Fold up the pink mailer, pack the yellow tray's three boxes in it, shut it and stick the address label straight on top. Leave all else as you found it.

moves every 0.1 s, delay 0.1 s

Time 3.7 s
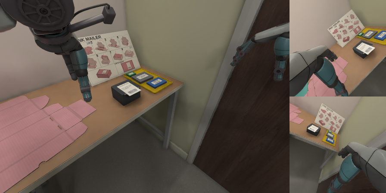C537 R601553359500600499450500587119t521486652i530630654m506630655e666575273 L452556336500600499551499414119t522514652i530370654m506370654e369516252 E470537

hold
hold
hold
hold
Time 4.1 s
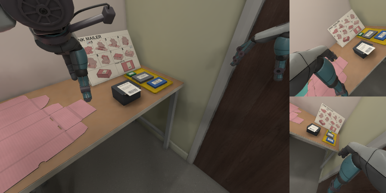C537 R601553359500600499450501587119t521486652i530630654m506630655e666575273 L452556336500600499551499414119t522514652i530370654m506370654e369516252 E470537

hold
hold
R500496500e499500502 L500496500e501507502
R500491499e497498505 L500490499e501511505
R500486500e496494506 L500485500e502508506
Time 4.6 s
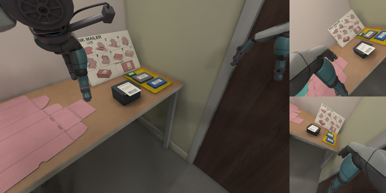C537 R601553360500600499450500587119t521486652i530630654m506630655e666575274 L452555336500600499551499414119t522514652i530370654m506370654e369518252 E470537

R500482500500500500500e497489506 L500481500e503503505
R501477500e497486507 L501477500e504500505
R501473499e497483509 L501474499e505497505
R500475500e498482506 L500476500e504493503
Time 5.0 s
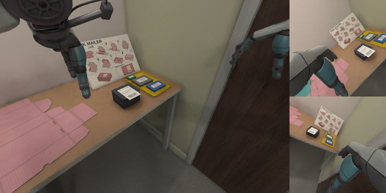C537 R600552361499600500450500587119t521486652i530630654m506630655e663579279 L451554337501600500551499414119t522514652i530370654m506370654e369528256 E470537

R500478500e498482504 L500478500e504491502
R500479500e498483503 L500478500501500500500e504489501
R500479500e499482502 L500479500e503488501
R500479500501500500500e499482502 L500479500e504488501
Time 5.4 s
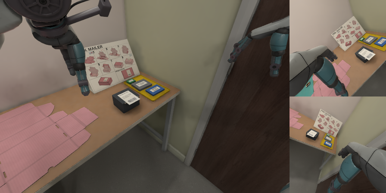C537 R599551363500600499450500587119t521486652i530630654m506630655e661581283 L450553339500600500551500414119t522514652i530370654m506370654e369534259 E470537

R500480500e499484502 L500480500e504488501
R500481500e498484503 L500481500e504488501
R500480500e498483503 L500480500500500501500e504488501
R500478500e499481503 L501478500e505486501
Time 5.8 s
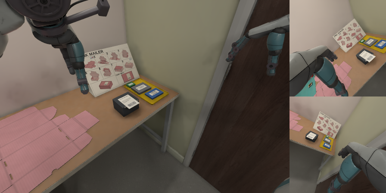C537 R598551365500600500450500587119t521486652i530630654m506630655e659582286 L449553341500600500551500414119t522514652i530370654m506370654e370537261 E470537

R500480500e499482502 L501480500e504487500
R500479499e498482502 L500479500e504488499
R500477499e498481502 L499477500e504486499
R500478500e499480502 L500478500e504485498
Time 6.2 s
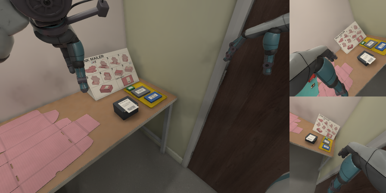C537 R596552367499600500450499587119t521486652i530630654m506630655e657584290 L447553344500600500551500414119t522514652i530370654m506370654e370542264 E470537

R500480500e499482501 L500481500e504488498
R501481500e498483501 L500481500e505489498
R501480501e498482501 L500481500e506489498
R500483501e498483500 L500485500e506492497
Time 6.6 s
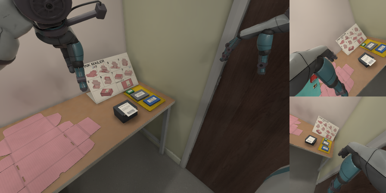C537 R594553371500600500450500586119t521486652i530630654m506630655e655586294 L445555347500600500551500414119t522514652i530370654m506370654e370546266 E470537

R499489500e498487498 L500491501e506496496
R499495500499500500500e497494499 L500496501499500499500e506504498
R500500501e497500502 L499501501e505510501
L499503501e502509502
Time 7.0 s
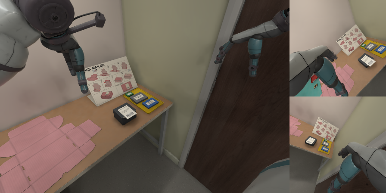C537 R592558375500600499450500586119t521486652i530630654m506630655e651589297 L443560351501600499551499414119t522514652i530370654m506370654e371553269 E470537

hold
hold
hold
R500499499 E504500
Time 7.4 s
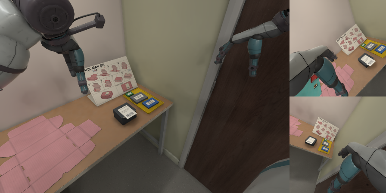C537 R592558375500600499450501586119t521486652i530630654m506630655e651589297 L443560351501600499551499414119t522514652i530370654m506370654e372555269 E470537

E524497
E555494
E588490
E610488
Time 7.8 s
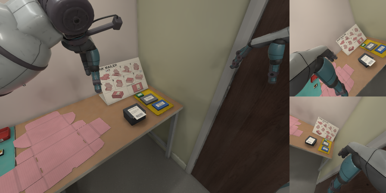C536 R611558361499600499462501592119t521486652i530630654m506630655e659590276 L460561357500600499539499408119t522514652i530370654m506370654e378556286 E477536

E616487
E602489
E571492
hold
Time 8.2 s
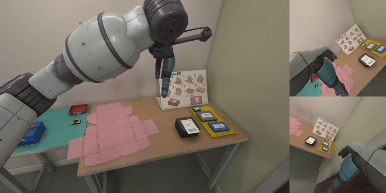C533 R659559296499600500508500600119t521486652i530630654m506630655e664591199 L523562361500600499493499400119t522514652i530370654m506370654e418557335 E504533

hold
hold
hold
hold
hold
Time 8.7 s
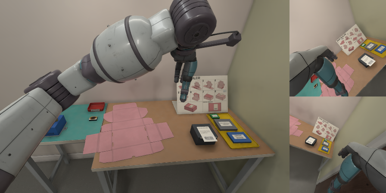C532 R664560282499600500516500599119t521486652i530630654m506630655e661591185 L535562359500600499484499401119t522514652i530370654m506370654e428557342 E509532

hold
Lt508495502i500496499m500499500
Lt545468501i502482492m500489498
Lt571431484i504470484m500472494
Lt561402459i506464475m500452479
Lt511397443i506471475m501457475
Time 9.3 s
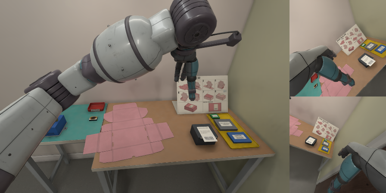C532 R664560282499600500516500599119t521486652i530630654m506630655e661591185 L535562359500600499484499401107t570481652i532352645m506356653e428557342 E509532

Lt477426456m501479485
Lt478466479i501496495m500491492
Lt489491495i500503503m500498498
Lt495505508i501513512m500534522
